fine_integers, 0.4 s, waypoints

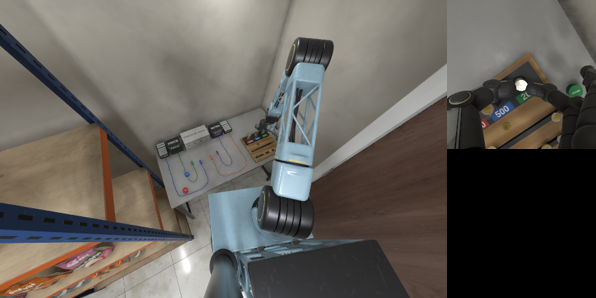R 726 -247 866, 32 -11 -94, -34 -94 0, 14, tips 0 -21 158, 30 105 171, 0 17 160, -30 109 169. Base. Camera 8 193 1827, 52 -7 -85, -14 -99 0
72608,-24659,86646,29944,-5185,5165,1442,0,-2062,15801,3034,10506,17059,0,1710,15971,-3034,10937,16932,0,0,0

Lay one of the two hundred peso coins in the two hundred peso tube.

72598,-24526,86517,29939,-5155,5174,0,0,-1838,15694,3034,10517,17050,0,1435,15833,-3034,11433,16597,12,0,8
